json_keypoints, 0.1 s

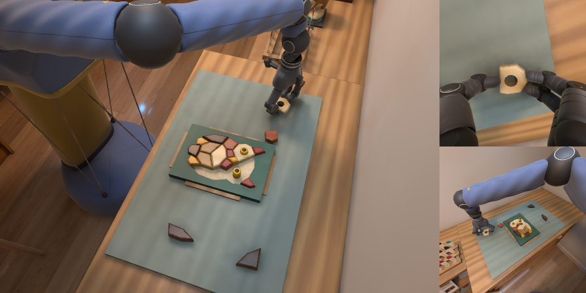R 807 189 27, 0 0 -100, 24 97 0, 43, tips 0 -33 159, 15 32 160, -15 32 160. Base. Camera 980 -578 893, -26 49 -83, 88 47 0
{"arm": {"points": [806.9, 188.6, 147.2, 799.3, 158.0, 27.2, 814.4, 219.3, 27.2], "thumb": [0.0, -33.5, 159.2], "index": [15.2, 32.1, 160.2], "middle": [-15.2, 32.0, 160.4]}, "base": [0.0, 0.0, 0.000]}

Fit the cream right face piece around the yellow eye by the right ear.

{"arm": {"points": [806.7, 188.0, 154.0, 800.9, 164.7, 34.0, 812.4, 211.4, 34.0], "thumb": [0.0, -27.5, 156.1], "index": [15.2, 27.7, 158.8], "middle": [-15.2, 27.1, 158.5]}}
